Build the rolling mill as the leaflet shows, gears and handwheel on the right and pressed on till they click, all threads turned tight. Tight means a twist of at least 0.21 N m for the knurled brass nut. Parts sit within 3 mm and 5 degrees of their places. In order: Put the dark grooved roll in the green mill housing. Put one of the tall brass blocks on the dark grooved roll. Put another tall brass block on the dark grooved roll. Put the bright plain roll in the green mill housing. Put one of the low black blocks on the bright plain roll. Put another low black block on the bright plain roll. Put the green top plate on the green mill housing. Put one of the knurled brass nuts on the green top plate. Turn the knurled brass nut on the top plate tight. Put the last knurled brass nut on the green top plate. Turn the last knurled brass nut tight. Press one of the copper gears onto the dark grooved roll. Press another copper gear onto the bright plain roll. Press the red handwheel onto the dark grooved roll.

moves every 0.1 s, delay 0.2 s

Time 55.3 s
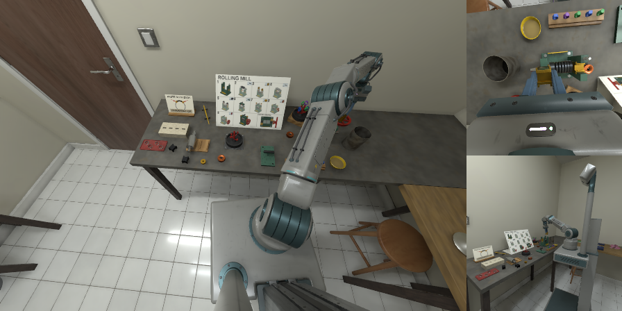C558 R635644398498595469400500509028e574583354

R500520500
R500522500
R500527500
R499528500
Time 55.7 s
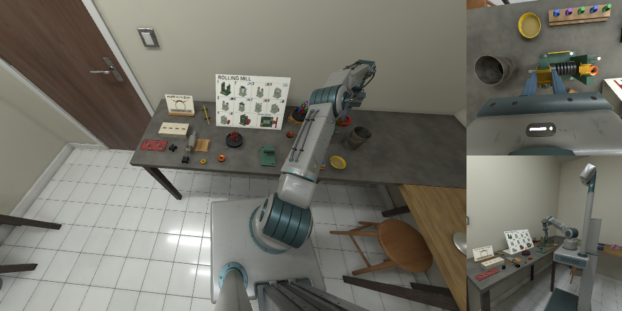C558 R635652398498595468400500509028e574586355

R499525499
R499519500
R499512500
R499507500
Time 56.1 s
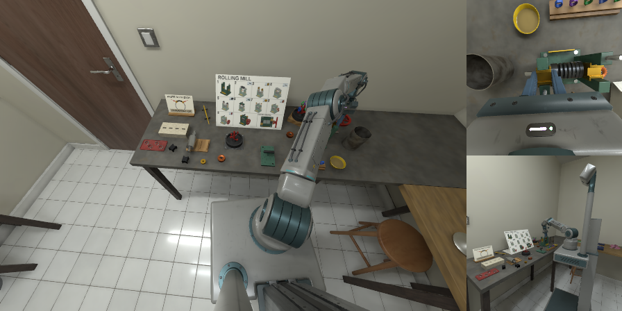C558 R635664398498595468400501508028e574591356

hold
hold
hold
R499499500500500500513
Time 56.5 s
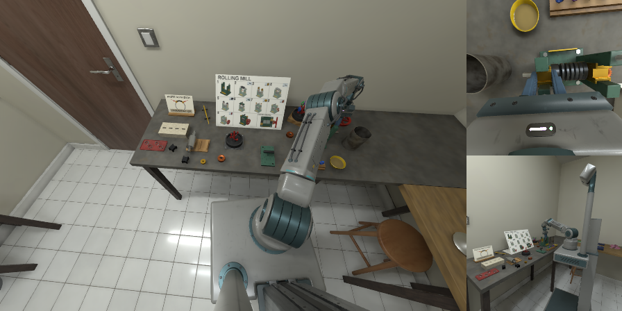C558 R635667398498595468400501509028e574592356

hold
hold
hold
R501498499
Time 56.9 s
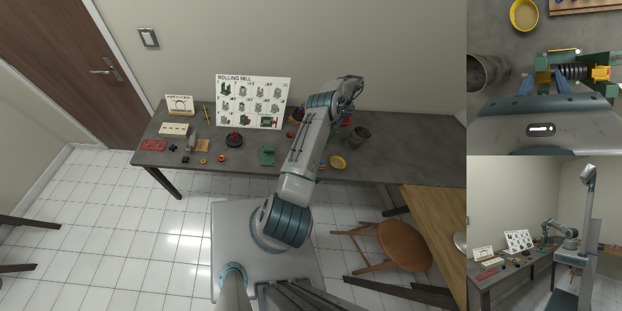C558 R635667398498595468400501508041e574592357

R500494499
R500485500501498501500
R500474500501495502500
R500461499501490503521e498482496
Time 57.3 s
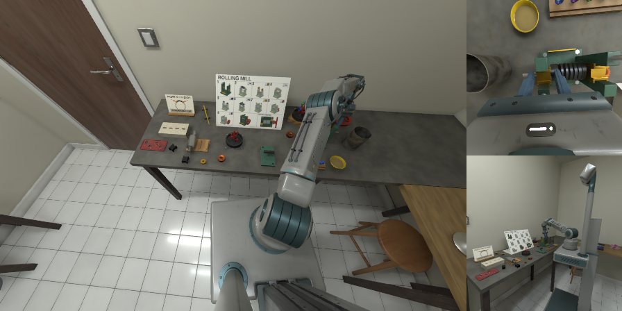C558 R635665398498595469400500508041e574591356

R499450500502485505500e497477493
R494448500503480506500
R486454499503477506500
R472468499502475507500
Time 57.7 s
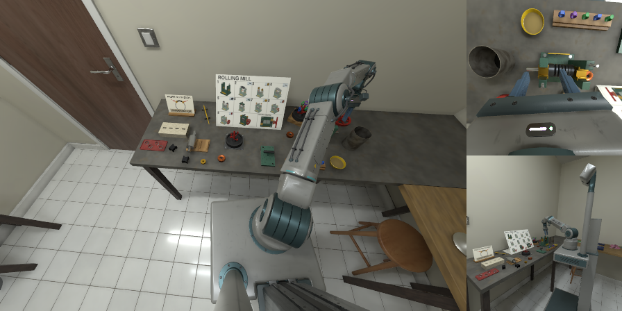C558 R634648398497596471401495491062e573584354

R459483499502475507500
R448498499503475507500
R440507498503475506500
R436511498503474506500e456468488
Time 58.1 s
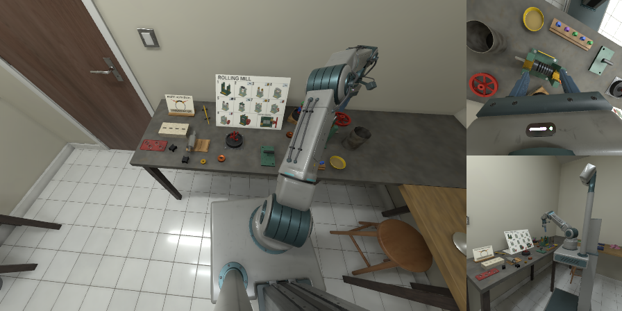C558 R621637398498597474411486457062e563568351

R435513498503474506500
R435513498503475506500
R435512498503475505500
R436512498503475505500
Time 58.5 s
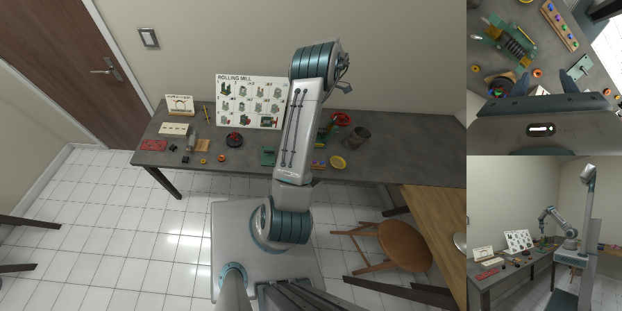C558 R592642397498598479438482424062e543551344

R435513498502474505500
R436513498502474505500e475488488
R435513498503474505500
R435512498503475504500
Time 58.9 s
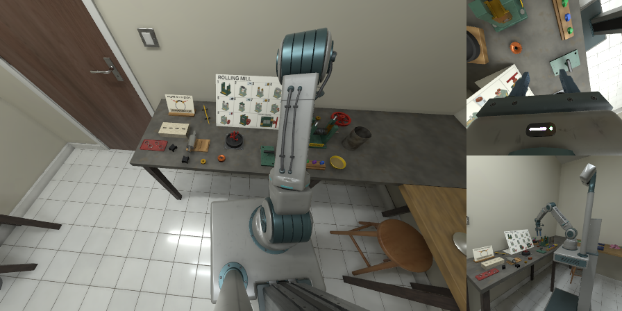C558 R564648396499598482472482406062e532544338

R436512497503475504500
R436512498503475504500
R435513498503474504500
R435513498503474503500e477501497
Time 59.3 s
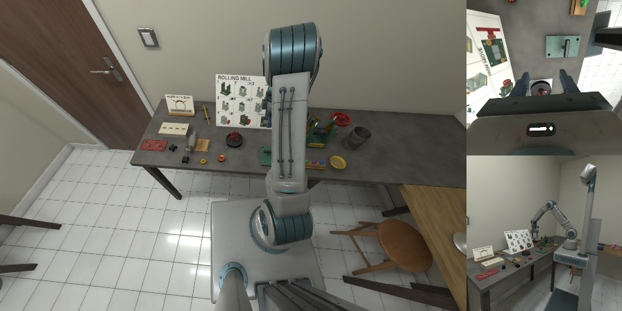C558 R537653395499599486509486401062e524541334

R435513498503474503500e476503498
R435513497503474503500e477505499
R436512497503474503500
R436512498503475502500
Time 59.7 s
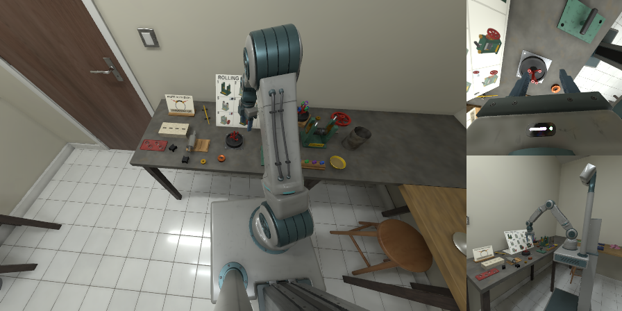C558 R510658395499599490546491412062e515542333

R435512498503475502500
R435513498503474502500
R436512498503474502500
R436512498503474501500e471517503
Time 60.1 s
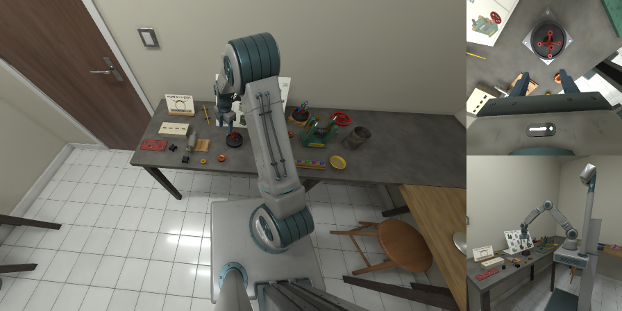C558 R483664394500600494576496435062e505547334

R435512498503474501500e469519503
R437514497503475501500e470522503
R442516498503477501500e472524504
R451517498502480501500
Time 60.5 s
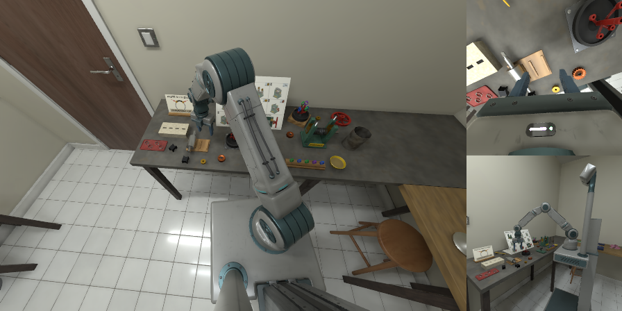C558 R459668393500600497593499463062e496553335

R462517499502485500500
R476516499502491500500
R489513500501495501500
R496508500
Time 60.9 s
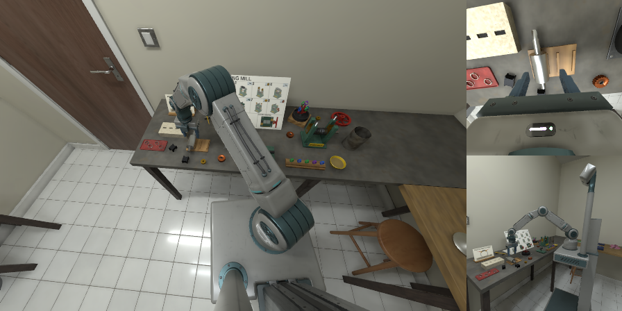C558 R441676393501600500599499488062e485562337

hold
R500501500
hold
R501500500
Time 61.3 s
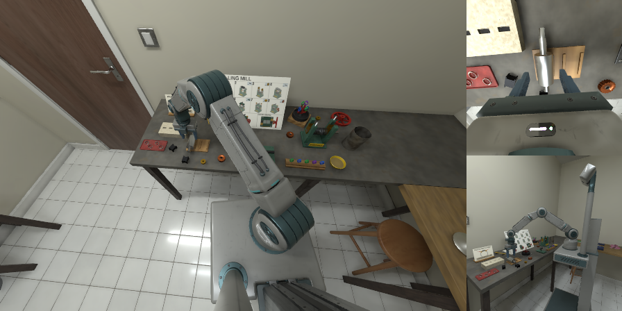C558 R439679393500600500600500491062e483566338

hold
hold
R501502500
R501506500
R501511500500501499500
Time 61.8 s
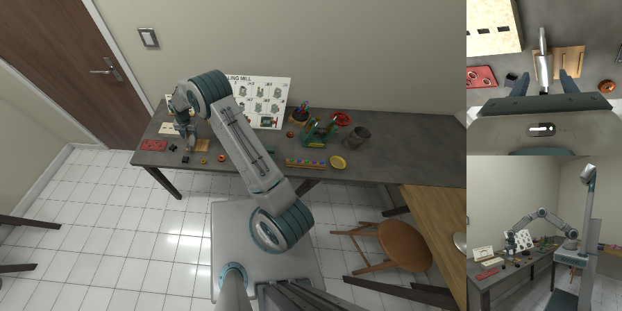C558 R439679393499600500600501491062e483566338

R501516500
R501518500
R501518500
R500513500
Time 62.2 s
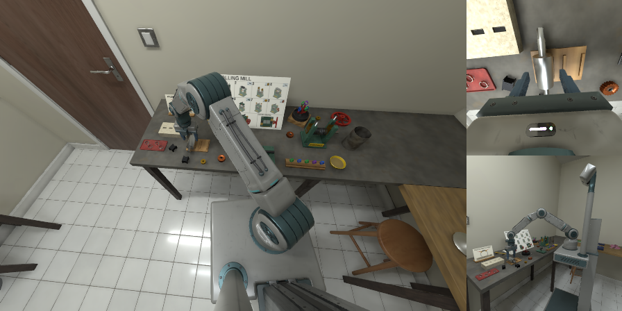C558 R439684393500600500600500490062e482569340

R500509500
hold
hold
R500500500500500500460
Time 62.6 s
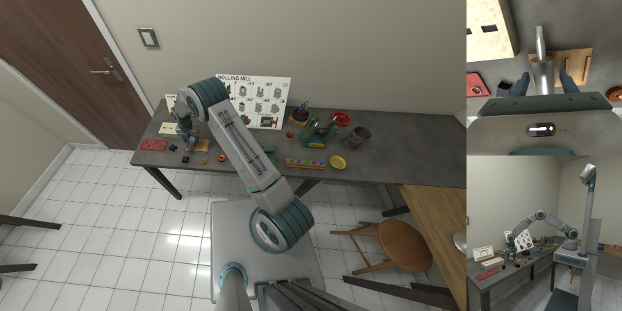C558 R439689393500600500600500490062e481572341

R500500500500500500460
R500500500500500500460
R501500500500500500490
R501500500500500500490
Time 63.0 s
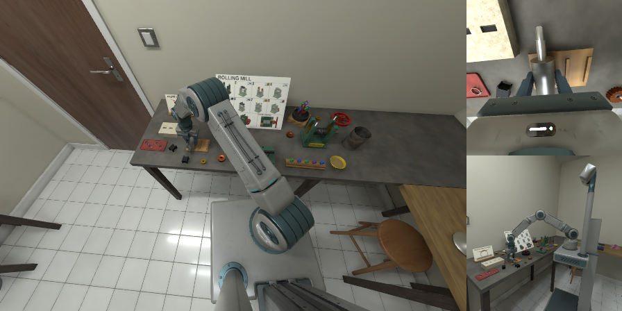C558 R439689393500600500600500490042e481572341

R501500500500500500490
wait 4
R501496500
R501492500
R506485500500501500500
R512477500500503501500
R523471501500506501500
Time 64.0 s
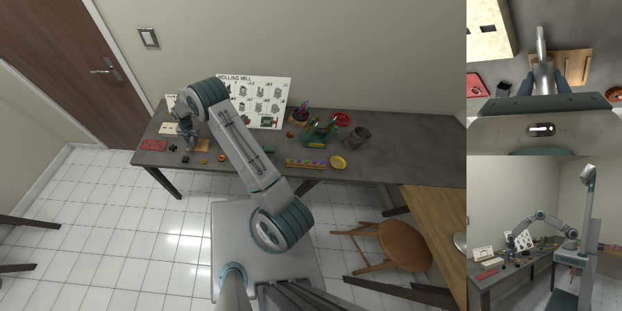C558 R440688392501600500600499490042e482571340

R534466501500509500500
R546466502500512500500e524467490
R554468502500514500500e527467489
R558471502500515500500e530470490
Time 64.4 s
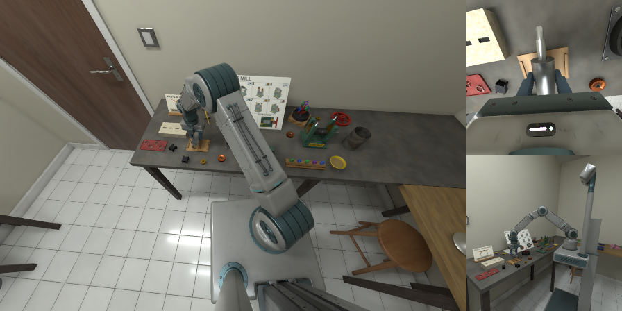C558 R451677393500600500598500480042e488562338

R559471503500515500500e531472490
R559471502500515500500e530474489
R559471502500515500500
R559472502500515500500
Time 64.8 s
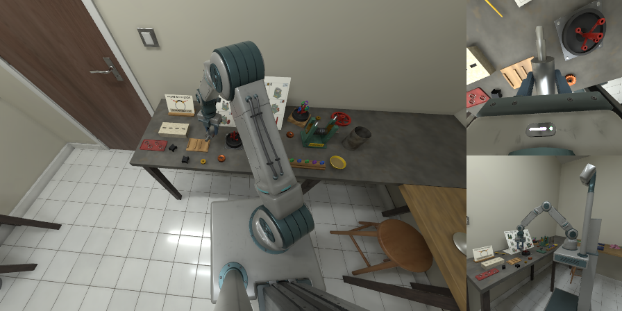C558 R478665394500600500590500457042e503546333

R560473502500515500500
R560476502500515500500
R561480502500515500500
R562484503500515500500e521492494
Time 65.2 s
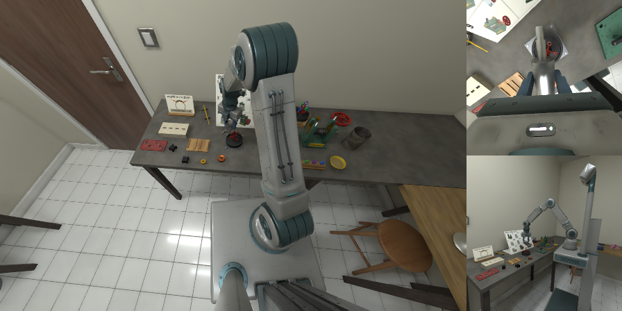C558 R502655394500600500579500438042e516538328

R562487503500515500500
R562488502500515499500
R563489502500515499500
R563489502500515500500
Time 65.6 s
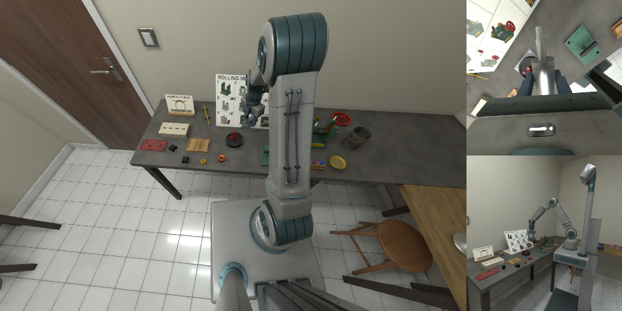C558 R528650395500600500563500423042e525535326

R563489503500515500500
R563489503500514500500
R563489502500514500500e520505506
R563489502500515500500
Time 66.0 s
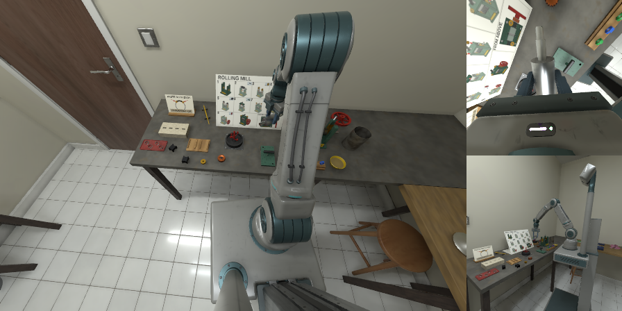C558 R554647396500600500545500411042e535536327

R562489502500515500500
R563489502500515500500
R563489502501515500500
R563489502501515499500
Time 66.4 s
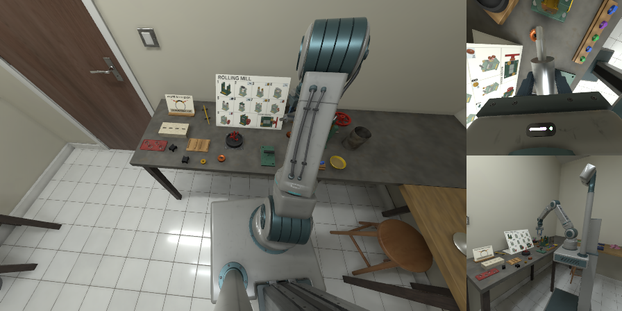C558 R578644397499600500528500404042e542538330

R562489502500515499500
R559491502500514500500e525519514
R554495502500513500500
R543499501500510499500
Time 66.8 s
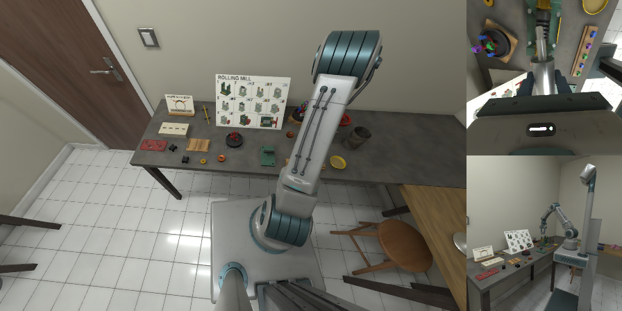C558 R604641398500600500506500400042e553543334

R531502500500508499500
R517503500
R508503500501502500500
R502501500
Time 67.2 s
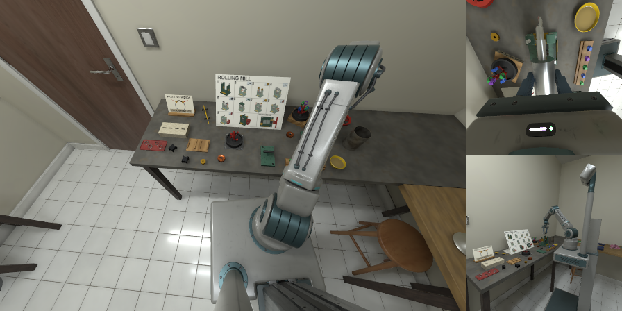C558 R620642398500600500492500400042e562551338

hold
hold
hold
hold
R500497500
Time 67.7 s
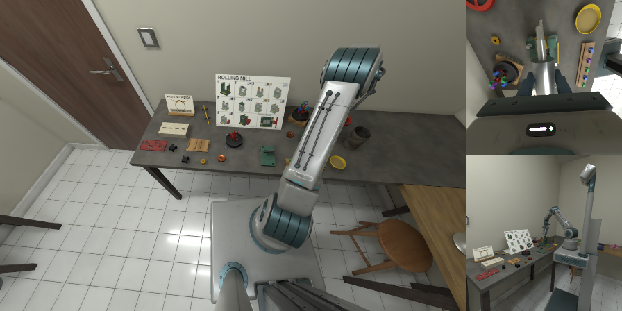C558 R622643399500600500491500400042e563552339

R501499501499500500500
R501503502499501499500
R501508502
R500515500
R500521499
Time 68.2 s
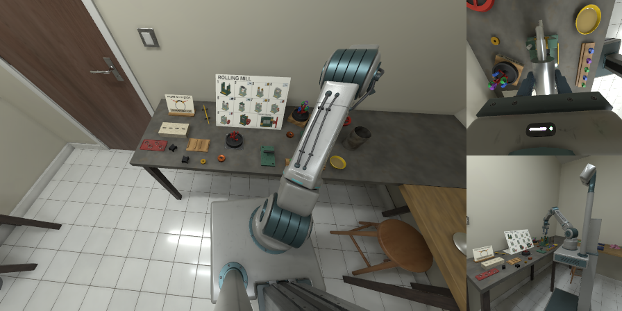C558 R622645399501600499491499400042e564554340

R500524499
R500523500
R499519499
R500515499
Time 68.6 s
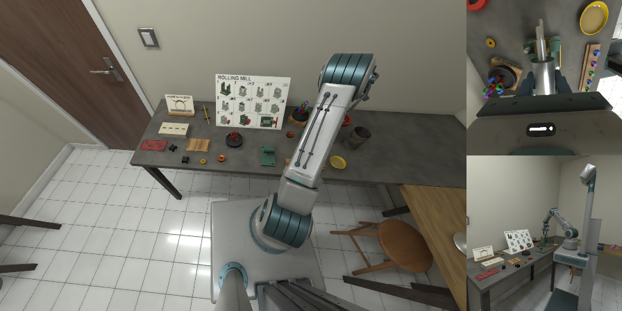C558 R622654399501600499490500400042e565557342

R499510499
R499507500
R499503500
R500501500
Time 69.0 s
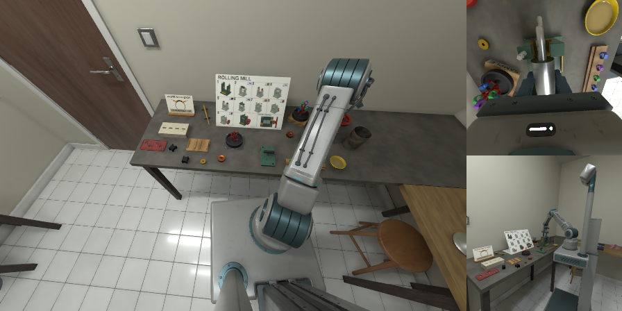C558 R622663399501600499490499400042e567561345

hold
hold
hold
R500501499500500500514
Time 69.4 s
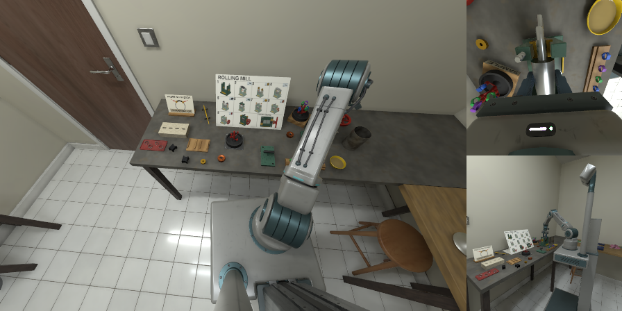C558 R622664399501600499490499400042e567561345

hold
hold
hold
R499498500
R500494500
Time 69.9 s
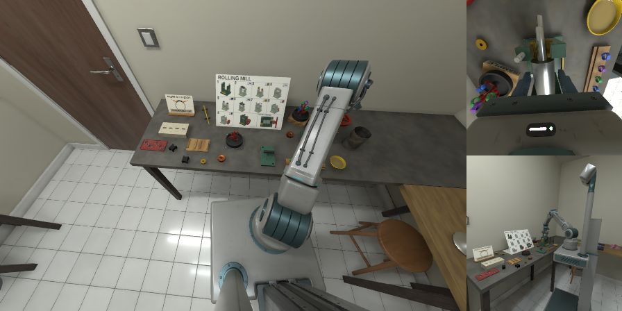C558 R622664399501600499490500400056e567561345

R500485500500499500500
R500473499500497500500e494489495
R498462499500494500500
R494456499500491500500
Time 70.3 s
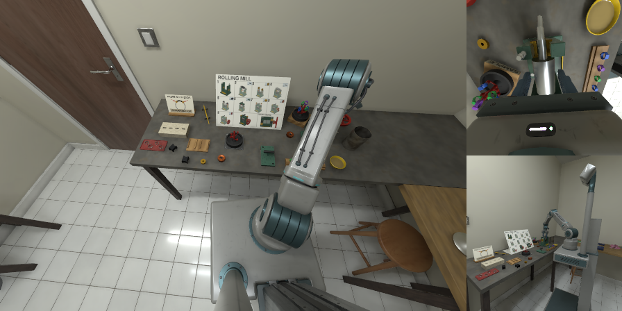C558 R622660399501600499491499400056e566559343

R485460497499489500490
R473470494499488500500
R459484492500487500500
R447498490500486500500
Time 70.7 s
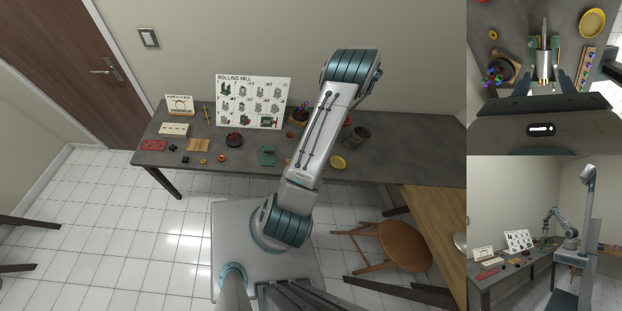C558 R618644399501600499505499400046e561550338

R440507488500486500500
R436511488500486500500e470480486
R435512488500486501500e471483487
R435512487499486501500
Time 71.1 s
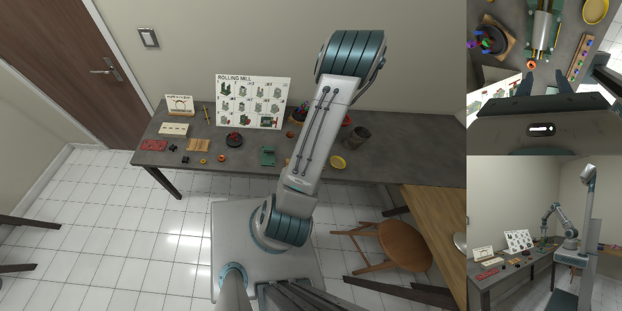C558 R596643394501600500525500403046e549539330

R436512487499486500500
R436512487500486500500
R435512488500486501500
R435512488500486501500
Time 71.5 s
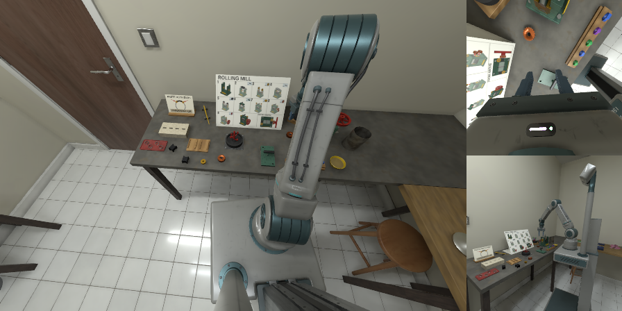C558 R569648389501600499544499410046e539534325

R436512488500487500500
R436512487500487500500e475498494
R435511487500486501500e474499496
R435511487500486501500
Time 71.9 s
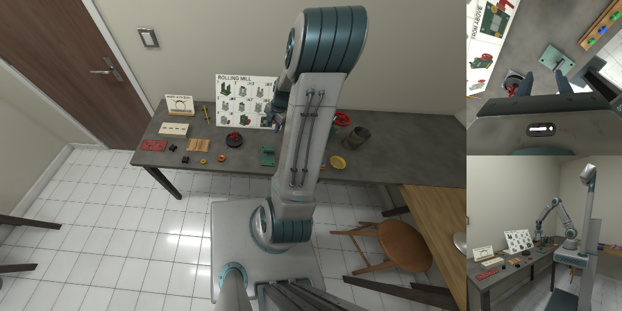C558 R545653385501600500559499419046e532532322

R436511487500486500500
R435512488500486500500
R435512487500486501500
R436512487500486501500
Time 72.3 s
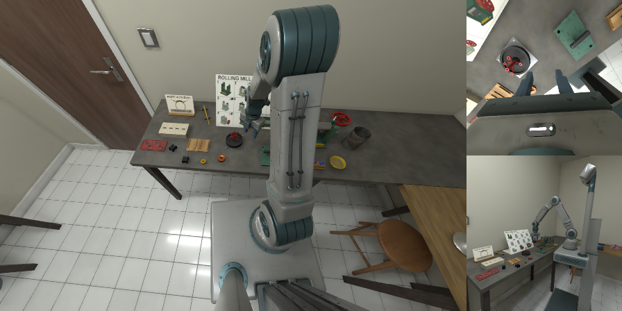C558 R515658379501600500576499435046e519533321

R436512487500486500500
R435512488500487500500e468512502
R435512488500487501500e467513501
R435511487500486501500
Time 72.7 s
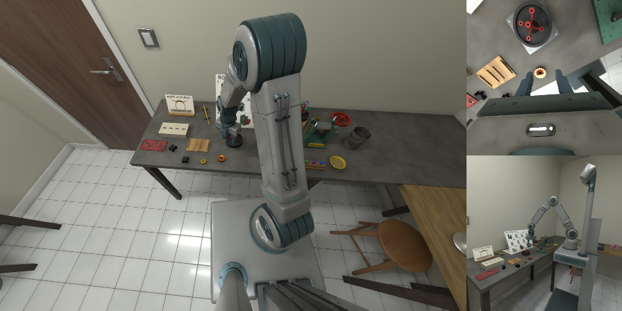C558 R488663374501600500587499451046e507537322

R436511487500486501500
R436512487500486500500
R438513487500487500500
R441514488500488501500e467522501
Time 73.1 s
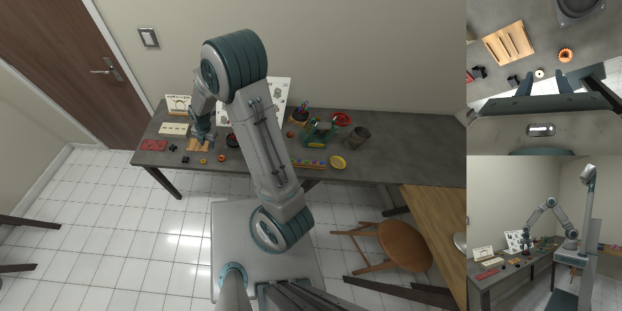C558 R461668369500600500595500469046e493543323

R450516490500489501500
R462517493500492501500
R476516495500495500500
R489513498
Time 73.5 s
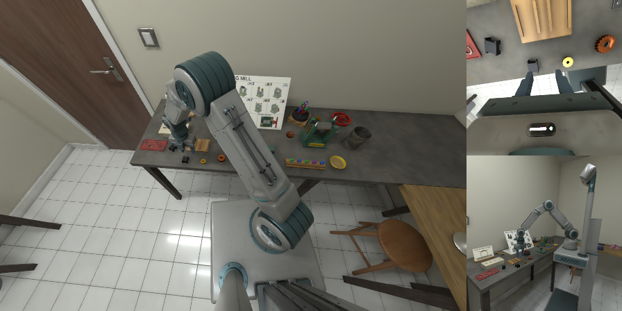C558 R440674365500600500599500485046e483550323

R497509499
hold
hold
hold
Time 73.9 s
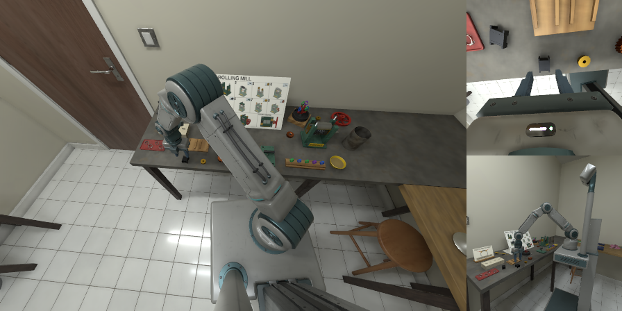C558 R433680364501600500599499489046e478556325

hold
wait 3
R500500501
hold
hold
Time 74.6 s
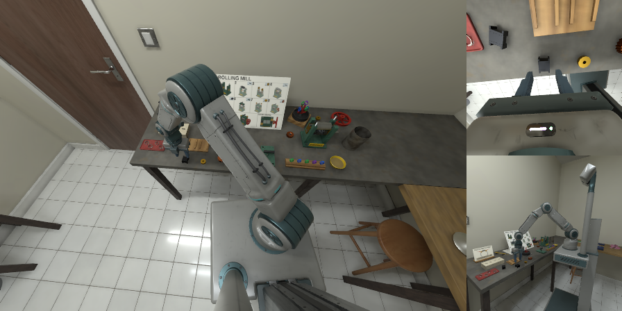C558 R433680364500600500599500489046e478555325

hold
R500502500
R501506501500501501500
R501511502500502501500
R501516502500502500500
